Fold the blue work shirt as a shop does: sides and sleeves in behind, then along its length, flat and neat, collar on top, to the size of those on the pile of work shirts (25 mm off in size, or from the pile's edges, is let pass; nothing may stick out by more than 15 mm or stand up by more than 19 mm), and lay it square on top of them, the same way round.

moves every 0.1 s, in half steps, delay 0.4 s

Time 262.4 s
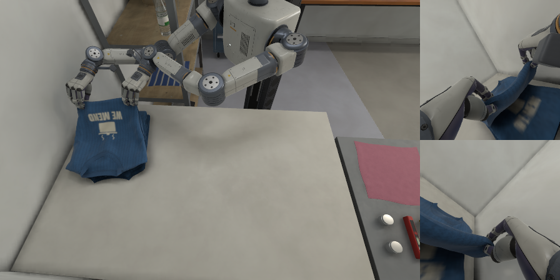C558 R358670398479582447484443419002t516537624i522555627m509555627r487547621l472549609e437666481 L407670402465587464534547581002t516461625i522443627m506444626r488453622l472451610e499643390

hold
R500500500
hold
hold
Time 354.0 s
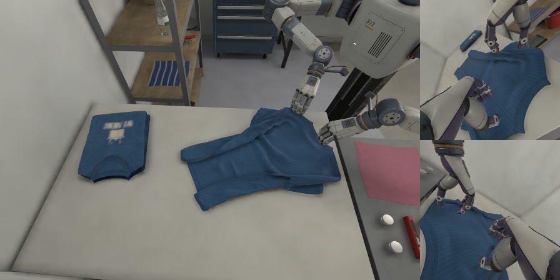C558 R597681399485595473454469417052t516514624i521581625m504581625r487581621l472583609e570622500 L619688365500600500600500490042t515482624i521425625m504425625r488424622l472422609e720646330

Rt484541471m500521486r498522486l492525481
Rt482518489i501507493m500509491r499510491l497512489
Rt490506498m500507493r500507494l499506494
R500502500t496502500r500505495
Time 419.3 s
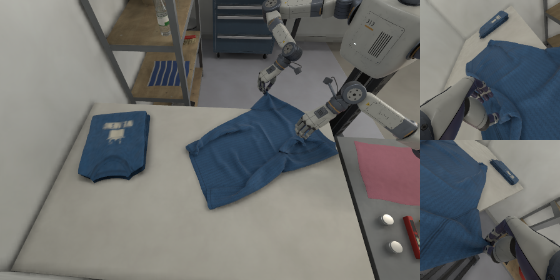C558 R568704451501600500405501469001t516536624i522553626m506553626r488547622l473549610e578648542 L596686375501600500595500531037t515480624i521427625m504428625r488428621l472427610e686658336

L496508507
L494514511
L491516514
L490520518
L490522520
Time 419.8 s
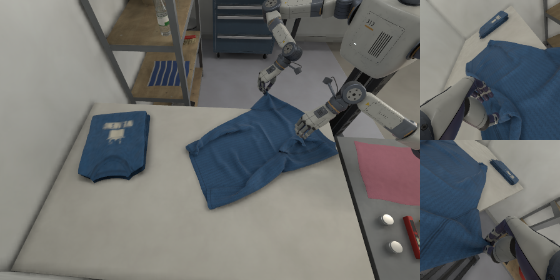C558 R568704451501600500405501469001t516536624i522553626m506553626r488547622l473549610e578648542 L595687375500600500595500531036t515479624i521428625m504428625r488427621l473426609e686658337

L487526524500500502500
L486528528
L483534531
L481536531
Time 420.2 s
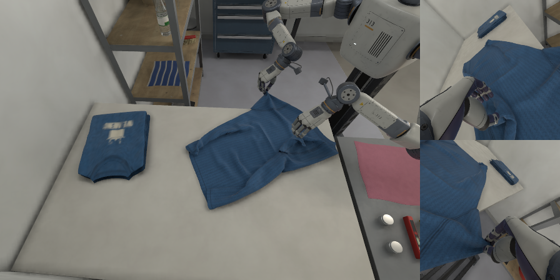C558 R568704451501600500405501469001t516536624i522553626m506553626r488547622l473549610e578648542 L594691379501600500595499531036t515479624i521428625m504428625r488427621l473425609e684660338

L481534533
L483532533
L485526532e478512518
L485520532
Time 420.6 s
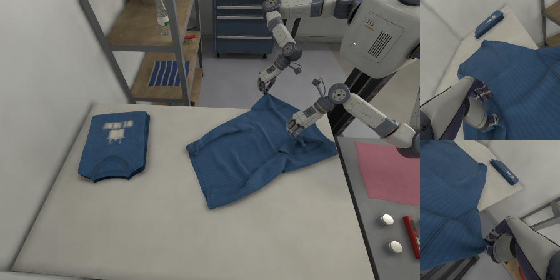C558 R568704451501600500405501469001t516536624i522553626m506553626r488547622l473549610e578648542 L590697385500600500595500531036t515479624i521428625m504428625r488427621l473425609e680664342

L486512530
L491508527
L491504523
L492504521
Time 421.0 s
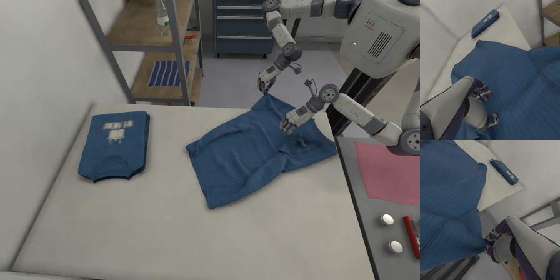C558 R568704451501600500405501469001t516536624i522553626m506553626r488547622l473549610e578648542 L587704392500600500595500531036t515479624i521428625m504428625r488427621l473425609e675668346

L495502515
hold
hold
L500500500
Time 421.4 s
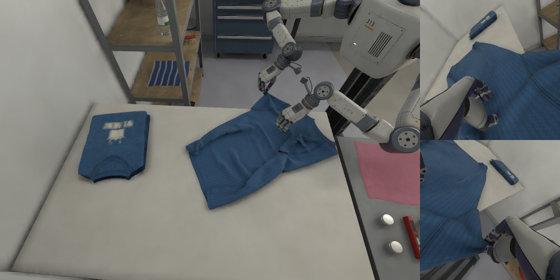C558 R568704451501600500405501469001t516536624i522553626m506553626r488547622l473549610e578648542 L584705397500600500595500531036t515479624i521428625m504428625r488427621l473425609e671670350

hold
L500496500500502500500t500490500i500510500m500510500r500510500l500505500
L500488498500506500500t501492499i500503500m500502500r500505500
L501482496500510500500t500498500i500502500m500502500l500503500
L503480496500512500500t500497500i500504500m500505500r500504500l500505500
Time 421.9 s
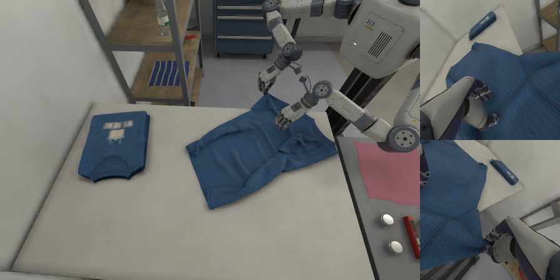C558 R568704451501600500405501469001t516536624i522553626m506553626r488547622l473549610e578648542 L584705399500600500595500531036t515479624i521428625m504428625r488427621l473425609e669671351

L503480496500512500500t500498501i500504500m500505500l500505500
L503480495500512500500t500497500i500504500m500505500
L504480493500512500500t500491498i500505499m500503499l500502500
L506480493500514500500t502478492i500512496m500506497
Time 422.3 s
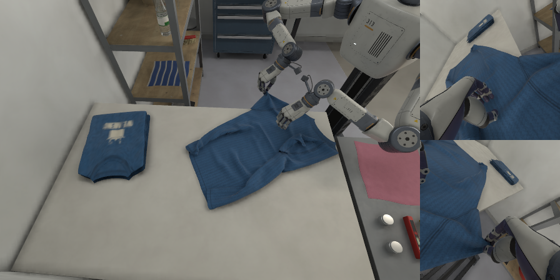C558 R568704451501600500405501469001t516536624i522553626m506553626r488547622l473549610e578648542 L584703398500600500597500526025t515472624i521433625m504432625r488433622l472430609e670669350

L506482491500514500500t500497500i500502500m500501500
L506484489502516500500t499508502i500496501m500498501
L507486485502520500500t499512504i500494502
L508490481500524498500
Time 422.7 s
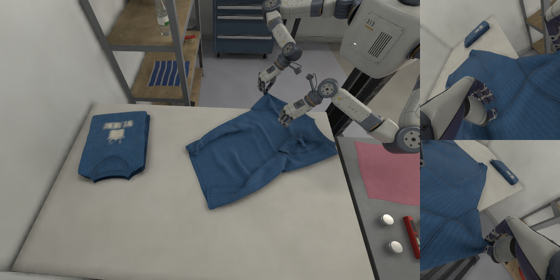C558 R568704451501600500405501469001t516536624i522553626m506553626r488547622l473549610e578648542 L585698397500600500599500517011t515465623i521440625m504439625r488437622l472435609e671667348

L508492479498528498500e521474476
L509492473498530498500
L513492466499532496500
L516494460501534496500
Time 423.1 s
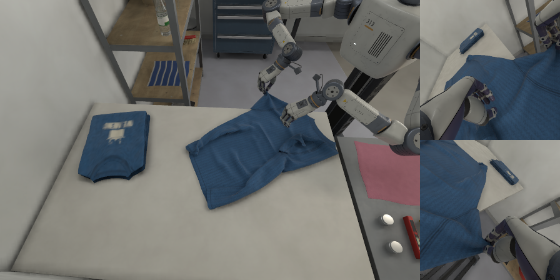C558 R568704451501600500405501469001t516536624i522553626m506553626r488547622l473549610e578648542 L587695394500600500600500501015t515468624i521438625m504438625r488437622l472435609e675663343

L517494458500534498500
L515494454500534498500
L515496454501536496500
L515498454499536496500
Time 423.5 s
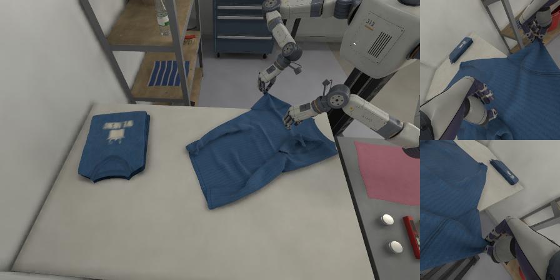C558 R568704451501600500405501469001t516536624i522553626m506553626r488547622l473549610e578648542 L589694388502600499598498480016t515469625i521438625m504438625r488437622l472435609e679659339

L515498456498536498500
L515500456498534500500
L515504456498530500500
L517508455498528498500
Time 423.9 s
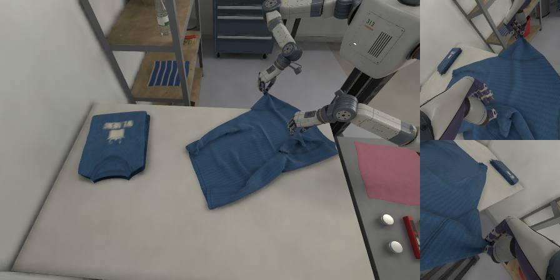C558 R568704451501600500405501469001t516536624i522553626m506553626r488547622l473549610e578648542 L593692377504600498588495452016t515469625i521438625m504438625r488437622l472435609e687654335

L515510454498528498500
L513512458498526498500
L512514462498526498500
L510514469498524498500
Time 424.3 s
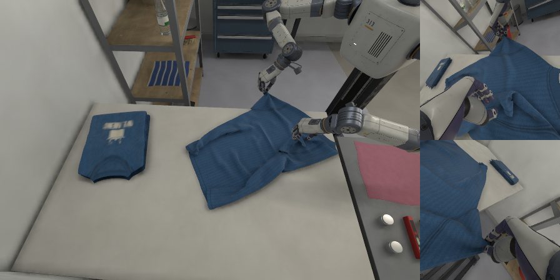C558 R568704451501600500405501469001t516536624i522553626m506553626r488547622l473549610e578648542 L596693369504600496576494435016t515469625i521438625m504438625r488437622l472435609e689653334

L508514479498522498500
L505514487498522500500
L502514492498518500500
L501516496498510498500
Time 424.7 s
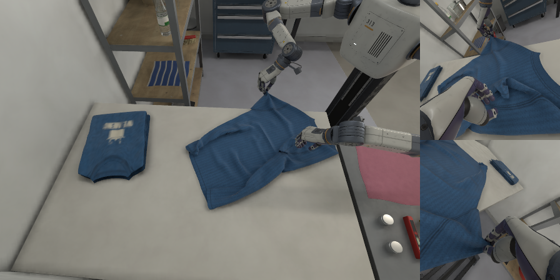C558 R568704451501600500405501469001t516536624i522553626m506553626r488547622l473549610e578648542 L599696359504600494560493420016t515469625i521438625m504438625r488437622l472435609e689653334

L500518498500506498500
L500520500500506500500
L500520500
L500520502500504500500
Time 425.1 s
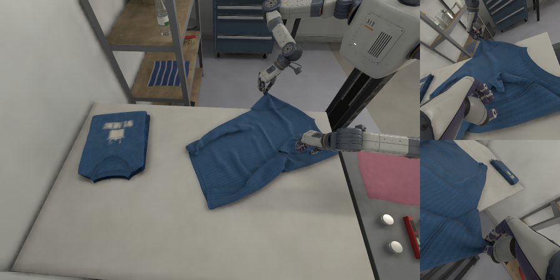C558 R568704451501600500405501469001t516536624i522553626m506553626r488547622l473549610e578648542 L600699357504600492549491413016t515469625i521438625m504438625r488437622l472435609e687654335

L500520500500504500500
L500522500500504500500e500498500
L500518500
hold
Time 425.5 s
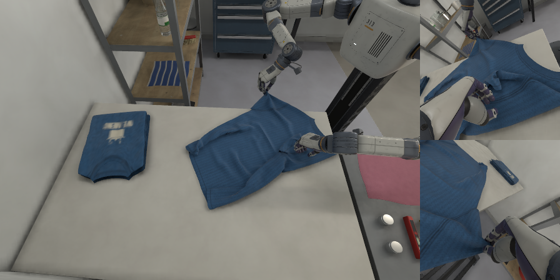C558 R568704451501600500405501469001t516536624i522553626m506553626r488547622l473549610e578648542 L600703357504600492546491412016t515469625i521438625m504438625r488437622l472435609e687655335

hold
L500500500
hold
L501500504
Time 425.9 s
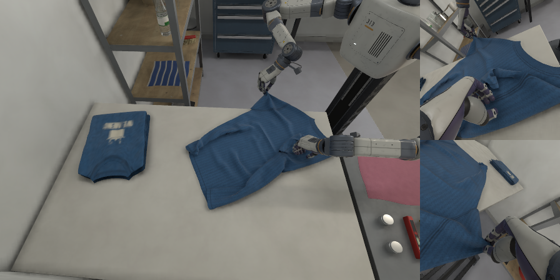C558 R568704451501600500405501469001t516536624i522553626m506553626r488547622l473549610e578648542 L600707357504600492544491411016t515469625i521438625m504438625r488437622l472435609e686656336

L500500512
L500500518
L499500524
L499502526
L496502528500502500500
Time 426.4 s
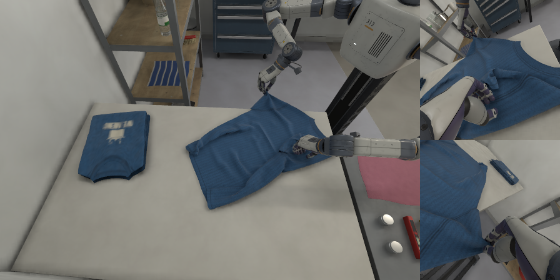C558 R568704451501600500405501469001t516536624i522553626m506553626r488547622l473549610e578648542 L600707358504600492544491411016t515469625i521438625m504438625r488437622l472435609e686656336

L496502530
L495500536
L494502538
L492502541
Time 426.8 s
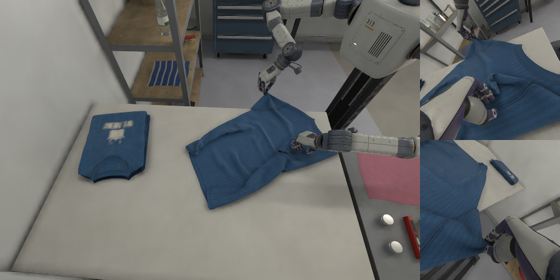C558 R568704451501600500405501469001t516536624i522553626m506553626r488547622l473549610e578648542 L600707363504600492544491411016t515469625i521438625m504438625r488437622l472435609e686656336

L488502540
L485500544
L485500544
L483500545
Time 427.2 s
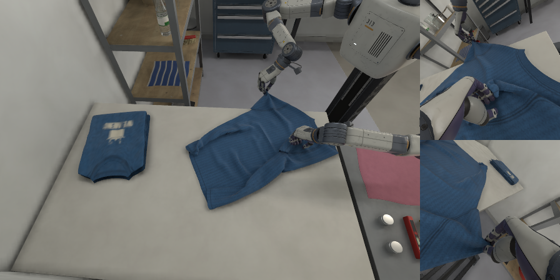C558 R568704451501600500405501469001t516536624i522553626m506553626r488547622l473549610e578648542 L598707370504600492543491410016t515469625i521438625m504438625r488437622l472435609e684658337

L483502543
L485502542
L486500540
L486500538
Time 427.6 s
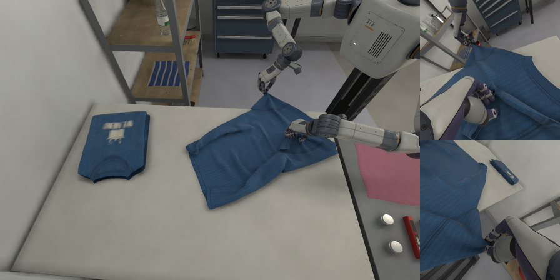C558 R568704451501600500405501469001t516536624i522553626m506553626r488547622l473549610e578648542 L595707381504600492543491410016t515469625i521438625m504438625r488437622l472435609e678660340

L487500536
L487500532
L488500528
L491500525
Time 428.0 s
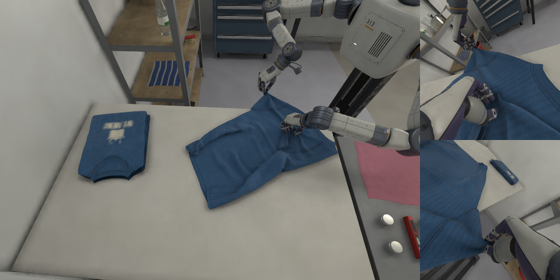C558 R568704451501600500405501469001t516537624i522553626m506553626r488547622l473549610e578648542 L592708390504600492543491410016t515469625i521438625m504438625r488437622l472435609e673661343

L491498523
L492498521
L493500515
hold
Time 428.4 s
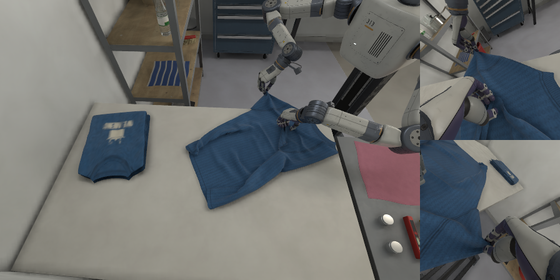C558 R568704451501600500405501469001t516537624i522553626m506553626r488547622l473549610e578648542 L589708395504600492543491410016t515469625i521438625m504438625r488437622l472435609e670662345

L498500502
hold
hold
L500486500500494502500e504488491
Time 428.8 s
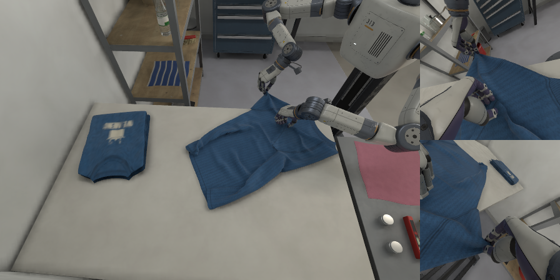C558 R568704451501600500405501469001t516537624i522553626m506553626r488547622l473549610e578648542 L588708399504600492543491410016t515469625i521438625m504438625r488437622l472435609e667662347

L500472498502490502500
L501464496502488502500
L502464492502486500500
L502462492504486501500
L502464490504486501500
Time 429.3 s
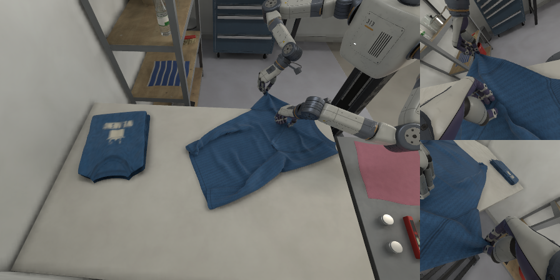C558 R568704451501600500405501469001t516537624i522553626m506553626r488547622l473549610e578648542 L587706399503600492546492411016t515469625i521438625m504438625r488437622l472435609e668660346

L502468488502484502500
R500498500 L504470482502480502500
R500490498 L505472475502480500500
R503482495 L505472464502478500500
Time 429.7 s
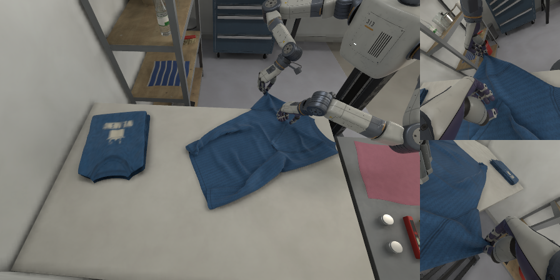C558 R568704451501600500405501469001t516537624i522553626m506553626r488547622l473549610e578648542 L588698398503600495554494416016t515469625i521438625m504438625r488437622l472435609e670658343

R504478493 L508472453502476502500
R504476493 L512472441502476502500
R504474493 L514472429502474502500
R504474493 L516474420502472502500
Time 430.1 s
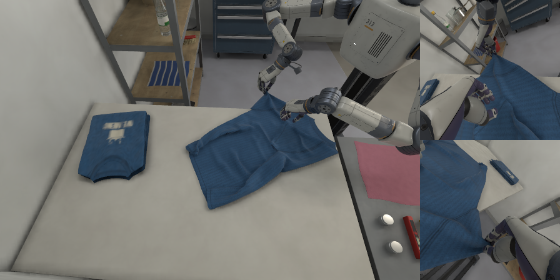C558 R568703451501600500405501469001t516537624i522553626m506553626r488547622l473549610e578648542 L588692394502600496564496424016t515469625i521438625m504438625r488437622l472435609e673656341

R504472489 L516476411502472502500
R505470487 L515480407502472500500e549476479
R507468485 L513482407502470500500
R508466483 L510482408500468502500
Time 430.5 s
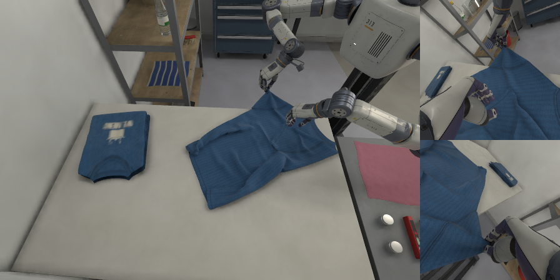C558 R568698450501600500405500469001t516537624i522553626m506553626r488547622l473549610e577646540 L591686382501600498577498437016t515469625i521438625m504438625r488437622l472435609e681653336

R508466481 L505482413500470502500
R509466477 L502484419500472500500
R510462471e487482465 L502486421500472500500
R511460467e486478458 L501488425500472500500
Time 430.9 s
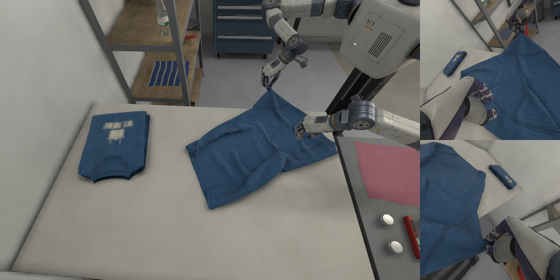C558 R570690447501600500405501469001t516537624i522553626m506553626r488547622l473549610e575644536 L594681360500600500591500458016t515469625i521438625m504438625r488437622l472435609e694648331

R514460462502500502500 L500488429500474500500
R517460457 L502488431498476500500
R518464453500498500500 L499488433498476500500
R518472453 L500492441500480500500
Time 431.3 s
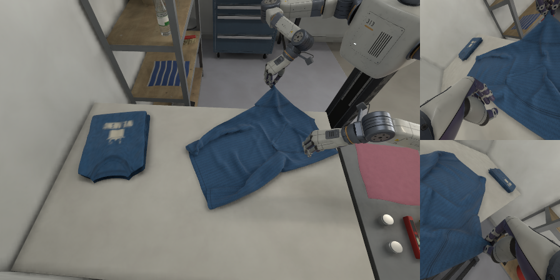C558 R572682441501600500405500469001t516537624i522553626m506553626r488547622l473549610e572640528 L595677342500600500598500478016t515469625i521438625m504438625r488437622l472435609e698645330

R519478449 L499494447500482500500
R521482445 L498496449498482500500
R522484441e499478434 L499496455498484502500
R523488439e501462435 L498496459500486502500e500488498
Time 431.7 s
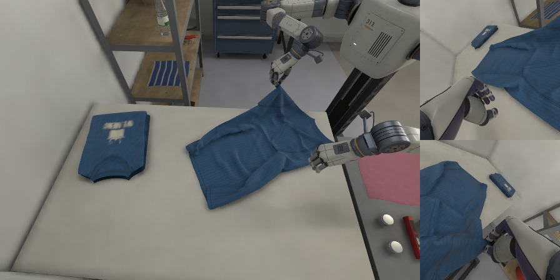C558 R575675432500600500405500469001t516537624i522553626m506553626r488547622l473549610e570638516 L595675327500600500600500497016t515469625i521438625m504438625r488437622l472435609e699644330

R524490442e505468436 L500496461500488500500e496490499
R524492444e508484440 L499498465500488500500
R521500445 L498500471500488500500
R521506447 L497498473498490500500
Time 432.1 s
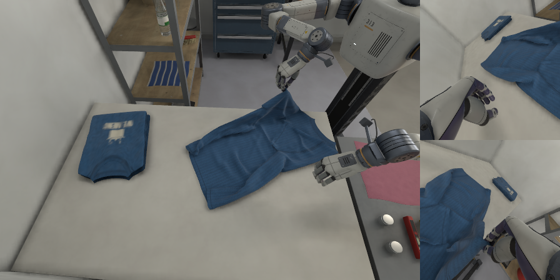C558 R579671421500600500405500469001t516537624i522553626m506553626r488547622l473549610e570635505 L595674318500600500600500508016t515469625i521438625m504438625r488437622l472435609e698644329

R522514451 L497500483
R522518453e513492456 L499500494
R519522459e512478462
R516522462e513492464
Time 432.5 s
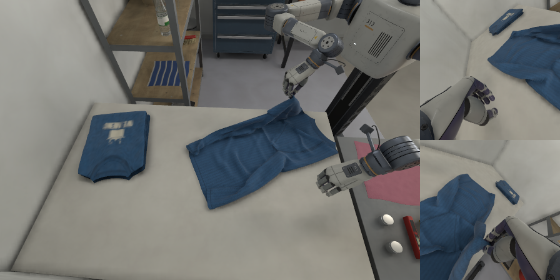C558 R584670409500600500405500469001t516537624i522553626m506553626r488547622l473549610e572631491 L594674310500600500599500517016t515469625i521438625m504438625r488437622l472435609e697642329

R515524468e512504470
R514524472e511508474
R511522478e511512478
R510522480
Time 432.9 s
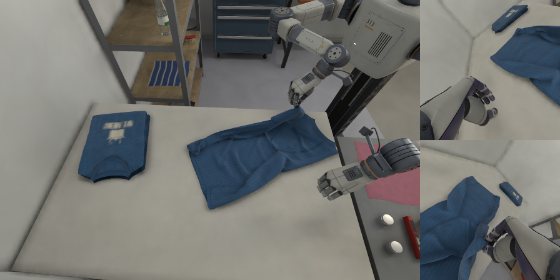C558 R589674399500600501405500469001t516537624i522553626m506553626r488547622l473549610e575630481 L594673308500600499598500519016t515469625i521438625m504438625r488437622l472435609e696642329

R509524484
R509524486
R507522487
R507522487
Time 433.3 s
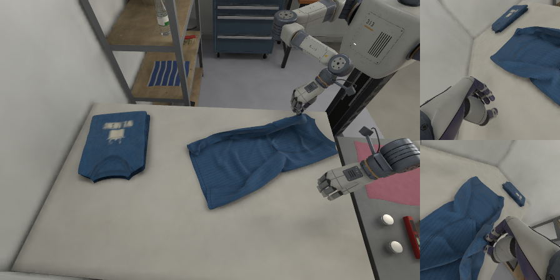C558 R591678392500600500405500469001t516537624i522553626m506553626r488547622l473549610e577631475 L594673308500600499598500519016t515469625i521438625m504438625r488437622l472435609e696642329

R506522489
R506518491
R503510495
hold
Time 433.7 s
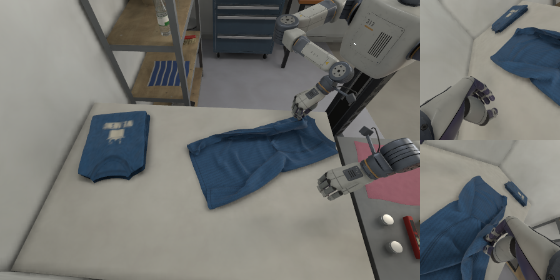C558 R593684389500600500405500469001t516537624i522553626m506553626r488547622l473549610e579634471 L594673308500600499598500519016t515469625i521438625m504438625r488437622l472435609e696642329

hold
hold
hold
R500504498
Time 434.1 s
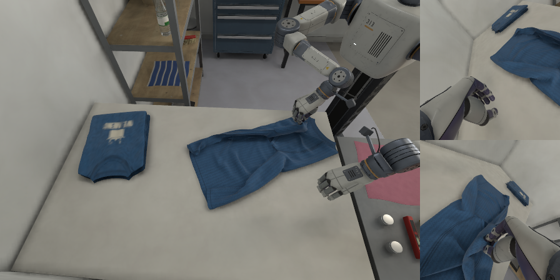C558 R594687387500600500405500469001t516537624i522553626m506553626r488547622l473549610e580636469 L594673308500600499598500519016t515469625i521438625m504438625r488437622l472435609e696642329

R503510496
R503514495
R502516492
R502518490500502500500
R504518493
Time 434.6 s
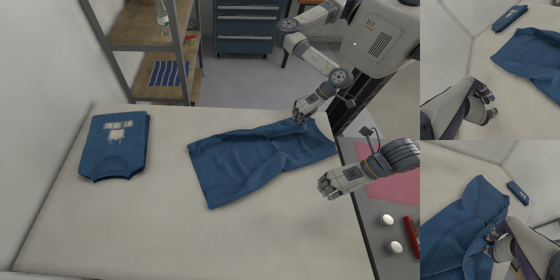C558 R594688387500600500405500469001t516537624i522553626m506553626r488547622l473549610e581637469 L594673308500600499598500519016t515469625i521438625m504438625r488437622l472435609e696642329

R504516493
R501512494
Rm499486493
hold
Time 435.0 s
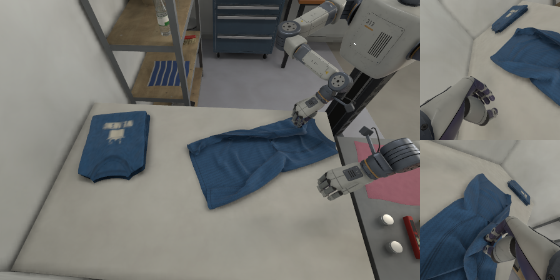C558 R595692385500600500405500469001t516537624i522553626m506553626r488547622l473549610e582639468 L594673308500600499598500519016t515469625i521438625m504438625r488437622l472435609e696642329

hold
Rt505539480i497476489m498488493r500501500l499501500
Rt502523490i498489495m498496496r499508501l498507501
Rt500500498i499506498m498510498r500513501l498517501
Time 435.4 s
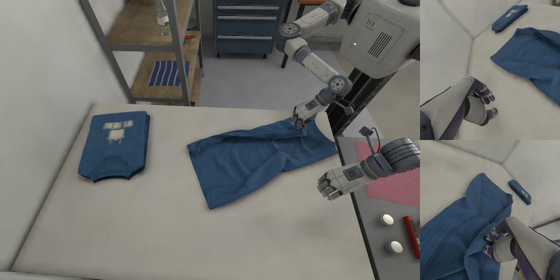C558 R595694384500600500405500469001t516537624i522553626m507553626r488547622l473549610e583640467 L594673308500600499598500519016t515469625i521438625m504438625r488437622l472435609e696642329

Rt500488500i500514499m500515499r500516500l500518500
Rt500485501i500516499m500514500r500516500l501511499
Rt500487501r500509499l501506499
Rt500496500i500503500m500503500r500505500l501504499
hold
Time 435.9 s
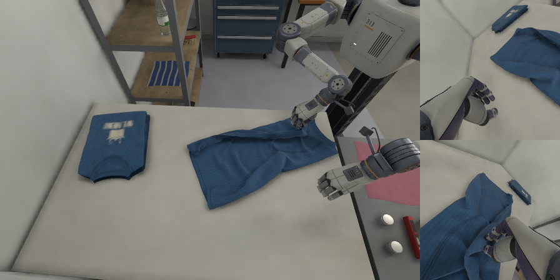C558 R595694384500600500405500469003t515538624i521556626m504556625r487554622l471557610e583640467 L594673308500600499598500519016t515469625i521438625m504438625r488437622l472435609e696642329

Ri500498500m500499500r500501500
hold
hold
hold
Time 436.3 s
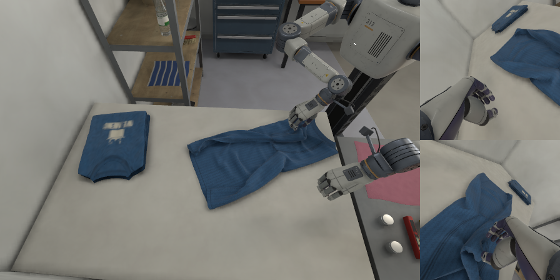C558 R595694384500600500405500469031t515524624i521571625m504570625r487569622l472570609e583640467 L594673308500600499598500519016t515469625i521438625m504438625r488437622l472435609e696642329

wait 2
R500496500500498500500
R500492502500494500500
R500488502500492500500
R499486504500492500500
R499486504500492500500e492484511
R497486504500492500500
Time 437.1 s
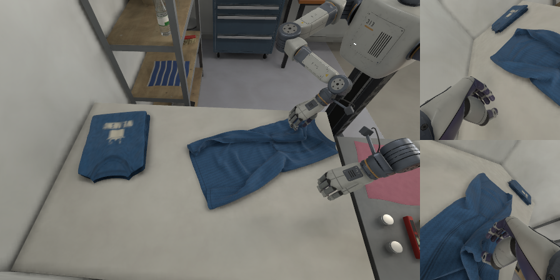C558 R595693384500600500405500469029t515524624i521569625m504569625r487570622l472572609e582640467 L594673308500600499598500519016t515469625i521438625m504438625r488437622l472435609e696642329

R497484504500490500500
R499484504500488500500
R499484506500486500500
R497486505498486500500
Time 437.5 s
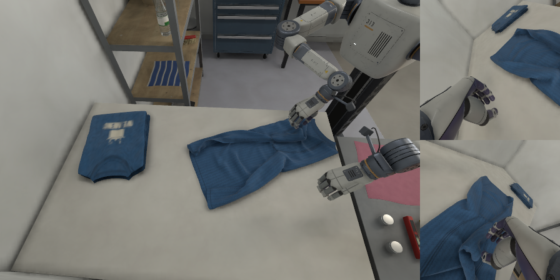C558 R595691385500600500407500463029t515524624i521569625m504569625r487570622l472572609e581638469 L594673308500600499598500519016t515469625i521438625m504438625r488437622l472435609e696642329

R496490507500484500500
R496494507500480500500
R496496509500474498500
R496498511502468498500
